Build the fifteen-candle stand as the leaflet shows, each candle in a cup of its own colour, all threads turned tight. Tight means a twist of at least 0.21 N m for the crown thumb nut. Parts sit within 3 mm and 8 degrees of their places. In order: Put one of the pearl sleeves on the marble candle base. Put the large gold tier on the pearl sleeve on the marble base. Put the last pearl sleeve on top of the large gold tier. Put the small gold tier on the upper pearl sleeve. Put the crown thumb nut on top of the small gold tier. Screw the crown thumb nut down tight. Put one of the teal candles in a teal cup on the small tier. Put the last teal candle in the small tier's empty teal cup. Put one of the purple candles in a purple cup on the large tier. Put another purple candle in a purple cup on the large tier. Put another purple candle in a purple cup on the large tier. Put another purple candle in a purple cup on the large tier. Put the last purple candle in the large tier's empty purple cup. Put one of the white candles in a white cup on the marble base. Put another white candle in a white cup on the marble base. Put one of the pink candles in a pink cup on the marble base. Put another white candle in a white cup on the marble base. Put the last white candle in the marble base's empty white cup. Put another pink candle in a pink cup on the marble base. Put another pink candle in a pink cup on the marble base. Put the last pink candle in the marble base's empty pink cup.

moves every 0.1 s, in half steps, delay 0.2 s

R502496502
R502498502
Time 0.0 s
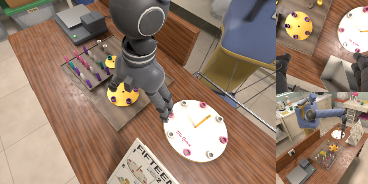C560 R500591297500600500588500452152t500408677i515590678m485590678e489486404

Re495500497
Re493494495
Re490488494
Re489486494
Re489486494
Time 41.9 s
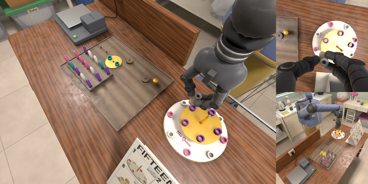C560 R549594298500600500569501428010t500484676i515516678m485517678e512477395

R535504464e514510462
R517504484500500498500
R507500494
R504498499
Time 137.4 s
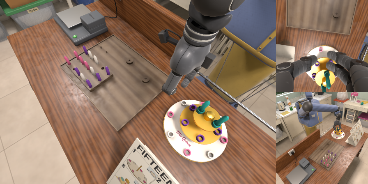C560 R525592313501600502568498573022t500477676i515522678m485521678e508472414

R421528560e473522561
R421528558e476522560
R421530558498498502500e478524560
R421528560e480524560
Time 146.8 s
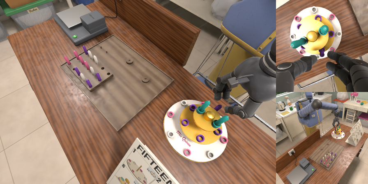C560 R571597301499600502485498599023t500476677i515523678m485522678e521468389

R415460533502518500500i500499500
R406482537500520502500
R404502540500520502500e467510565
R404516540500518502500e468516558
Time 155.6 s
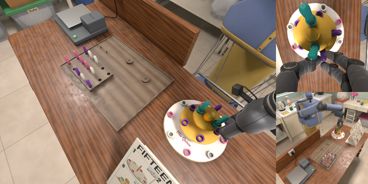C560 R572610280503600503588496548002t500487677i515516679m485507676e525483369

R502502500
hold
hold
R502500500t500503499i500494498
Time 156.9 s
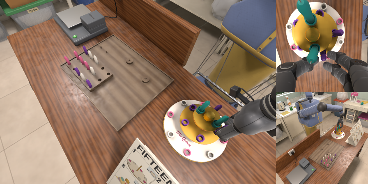C560 R572610280503600503588496548020t500478677i515523678m485518677e525483369

R497424503500498500500e513452524
R491406504500496500500e515446531
R480400511500494500500e511444541
R465408518500490500500e506448548
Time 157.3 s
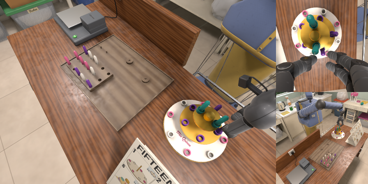C560 R571595281503600502587497549023t500476677i515522678m485521678e527473374

R441436527500484500500e493462553
R422468536500480500500e481478555
R413498542500478500500e471494554
R411520542500476500500e468506550
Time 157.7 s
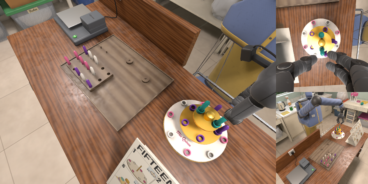C560 R558581287502600502581497559023t500476677i515522678m485521678e526463387

R411530542500476500500e467512546
R413530542500478500500e469512546
R413528542498478502500
R413528542498476502500
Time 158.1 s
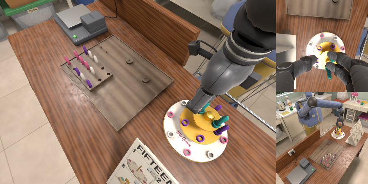C560 R538587296503600502569496572023t500476677i515522678m485521678e519465398

R413528544500476500500
R413528542498478500500
R411528542498478502500e478512538
R413528542498476502500e483510533
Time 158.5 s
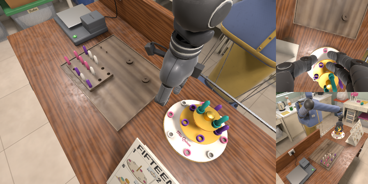C560 R519594306503600502555497583023t500476677i515522678m485521678e513468408

R413528542498476502500e482512531
R413528542498476502500
R413528542498478502500e468534534
R413528542498478502500e459554538
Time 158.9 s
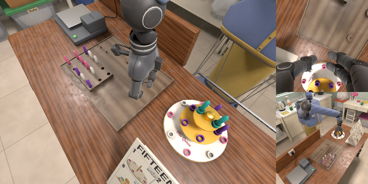C560 R499600315502600501539498592023t500476677i515522678m485521678e509470416

R411528542500476502500e454566541
R411528542500476502500e465554534
R413530540498478502500e468550532
R415528541498478502500e470552529
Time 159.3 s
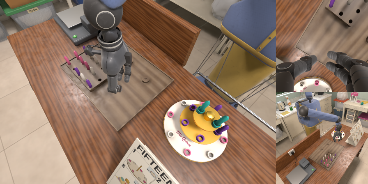C560 R478607325501600501522499597023t500476677i515522678m485521678e501481425

R413528542498476502500e475546524
R413528542500476502500e474554522
R413526540500478502500e479548517
R420526538498480502500
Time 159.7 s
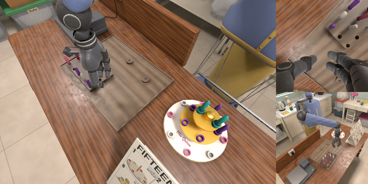C560 R459614334501600500505500600023t500476677i515522678m485521678e495491431

R439518530498484502500
R459512519500488502500e490528502
R481504508e492524500
R496500501500498502500
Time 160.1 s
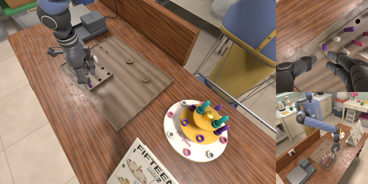C560 R445619341501600500492500600023t500476677i515522678m485521678e493496433

hold
R504496499
R502500500
R502518500
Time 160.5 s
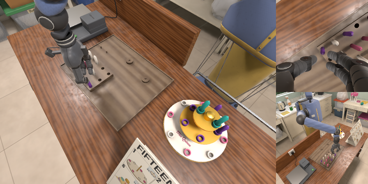C560 R444619341500600500491500600023t500476677i515522678m485521678e492497434

R502538500t500505500i500496500m500496500
R502544500t500506500i500495500m500495500
R502536500t500506500i500495500m500495500
R504518499t500506500i500495500m500495500
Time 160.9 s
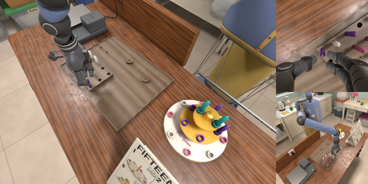C560 R443626341500600500491500600017t500480677i515520678m485519678e491501433

Rt500506500i500495500m500495500
Rt500506500i500495500m500495500
Rt500500499i500499500m500495500
Rm500495500
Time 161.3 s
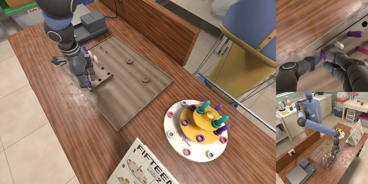C560 R444629341500600500491500600006t500486677i515516679m485513678e490503433

Rt500503499i500497499m500499500
Rt500507498i500495498m500499499
R502494500t500509497i500493497m500498498
R502478500
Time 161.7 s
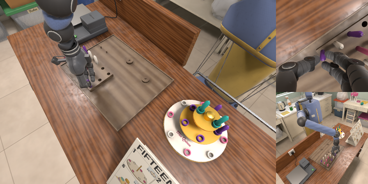C560 R443629341500600500491500600004t500486677i515516679m485509678e490503433

R504458499t500506498i500492497
R508440500
R516432497500496500500
R539426489500486500500
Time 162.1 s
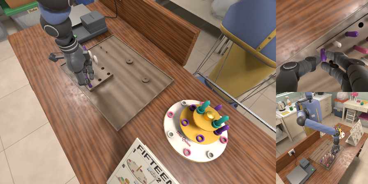C560 R444622341500600500491500600002t500488676i515517679m485508676e492499434

R566430483500478502500
R586442479500472502500e518454500
R595458477500468500500e517462494
R601472474502466500500e514472491
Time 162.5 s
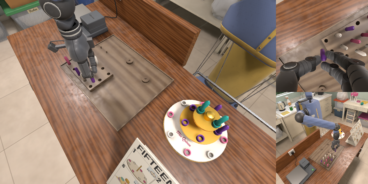C560 R456608338499600500477500597002t500488676i515517679m485508676e495488436

R603484475502466500500e512478487
R605490473500464498500
R607492474500464498500
R605496475502464500500
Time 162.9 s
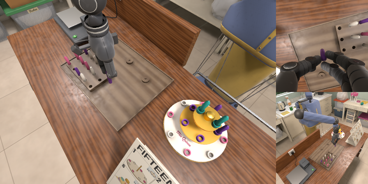C560 R478604332498600500452499588002t500488676i515517679m485508676e499482435

R605496473502464500500
R605498473500466500500
R607496474500466498500e513484468
R607496474502464498500
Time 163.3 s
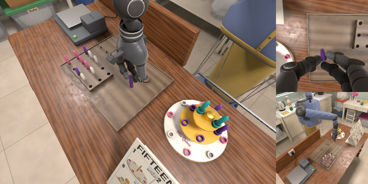C560 R500604326497600500431498572002t500488676i515517679m485508676e501478429

R605498475502464500500
R605498475500464500500
R603496475500466500500
R603496475500466500500e522486450
